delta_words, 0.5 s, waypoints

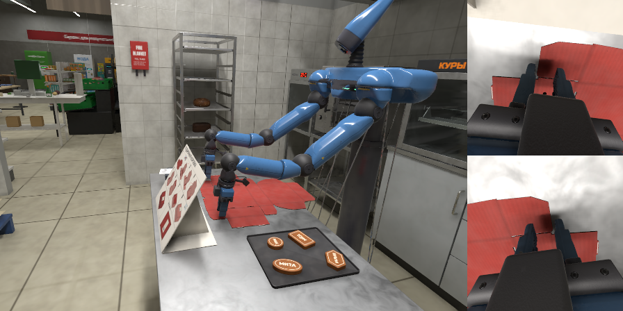R -123 561 1406, -7 99 -13, -24 11 97, 30. L -28 561 1014, -13 99 8, -24 -11 97, 30. Base. Camera 1398, 1 30 95, 100 -4 0

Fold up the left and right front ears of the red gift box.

R left 1 down 25 tipaway 0 L left 1 down 25 tipaway 0 B500500500
